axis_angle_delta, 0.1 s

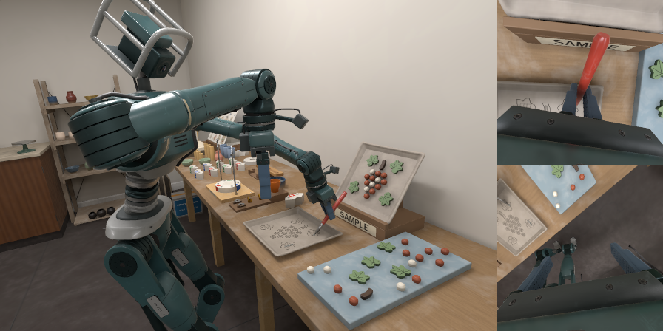R 364 -314 312, 0 0 -100, 0 -100 0, 110. L 590 -1 68, 34 9 -94, 27 -96 1, 13. Base. Camera 348 -926 528, -2 96 -27, 100 0 -8

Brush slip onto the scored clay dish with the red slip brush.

right position: 0.0 0.0 0.0
left position: 0.2 1.0 0.0; gripper: 0.0
base: 0.0 0.0 0.0
